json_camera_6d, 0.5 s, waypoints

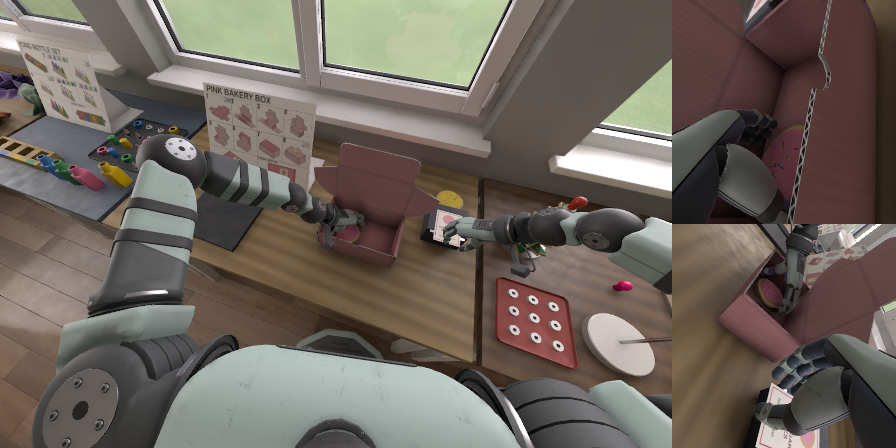R 314 54 590, -2 50 87, -82 -51 28, 26, tips 12 20 105, 18 58 105, 3 59 105, -11 59 102. L 35 28 732, 1 53 85, -89 40 -24, 81, tips 13 19 99, 18 -100 98, 3 -99 100, -10 -99 97. Base. Head 7 58. Camera 662, 0 -53 -85
{"right": {"position": [0.314, 0.054, 0.590], "rotation": [-0.577, 0.702, -0.418, -0.816, -0.507, 0.278], "gripper": 0.026, "thumb": [0.012, 0.020, 0.105], "index": [0.018, 0.058, 0.105], "middle": [0.003, 0.059, 0.105], "ring": [-0.011, 0.059, 0.102]}, "left": {"position": [0.035, 0.028, 0.732], "rotation": [0.465, 0.748, -0.474, -0.885, 0.401, -0.235], "gripper": 0.081, "thumb": [0.013, 0.019, 0.099], "index": [0.018, -0.100, 0.098], "middle": [0.003, -0.099, 0.100], "ring": [-0.010, -0.099, 0.097]}, "base": [0.000, 0.000, 0.000], "head": [0.125, 1.013]}

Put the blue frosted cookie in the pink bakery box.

{"right": {"position": [0.314, 0.054, 0.591], "rotation": [-0.577, 0.702, -0.417, -0.816, -0.506, 0.279], "gripper": 0.027, "thumb": [0.013, 0.019, 0.104], "index": [0.018, 0.058, 0.105], "middle": [0.003, 0.059, 0.105], "ring": [-0.010, 0.059, 0.102]}, "left": {"position": [0.033, -0.003, 0.684], "rotation": [0.468, 0.746, -0.474, -0.884, 0.403, -0.238], "gripper": 0.081, "thumb": [0.013, 0.017, 0.100], "index": [0.018, -0.095, 0.101], "middle": [0.003, -0.094, 0.103], "ring": [-0.010, -0.096, 0.099]}, "base": [0.000, 0.000, 0.000], "head": [0.124, 1.012]}
